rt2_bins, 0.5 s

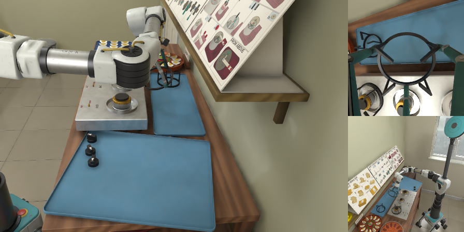R 637 -405 142, 41 -10 -91, -91 5 -41, 140, tips 0 -74 199, 66 39 200, -68 40 200. Base. Camera -392 -966 665, 78 35 -53, 45 -89 8

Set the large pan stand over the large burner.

0 45 147 132 136 172 145 72 128 128 128 128 128 128 128 128 128 128 128 128
